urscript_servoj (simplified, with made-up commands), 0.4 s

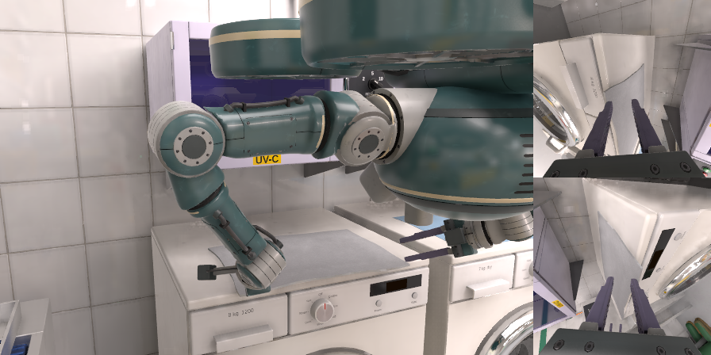R joints -8 69 -65 138 -60 -38 18, 245 -103 47, 75 52 -41, -48 0 -88, 31. L joints 24 96 -105 132 -78 -52 53, 244 283 48, 86 -21 -46, 47 0 88, 34. Torso joints 577. Camera -519 545 394, 91 -36 -18, -37 -93 -1
right: servoj([-0.1349, 1.1981, -1.1405, 2.4013, -1.0443, -0.6605, 0.3055])
right: rq_move(157)
left: servoj([0.4273, 1.6740, -1.8375, 2.3015, -1.3594, -0.9065, 0.9325])
left: rq_move(145)
set_torso([0.577])

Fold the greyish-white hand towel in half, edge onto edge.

right: servoj([-0.1972, 1.0547, -1.1560, 2.1072, -1.4955, -0.6334, 0.6330])
right: rq_move(95)
left: servoj([0.3619, 1.4291, -1.9049, 2.0009, -1.5104, -1.1019, 1.0555])
left: rq_move(102)
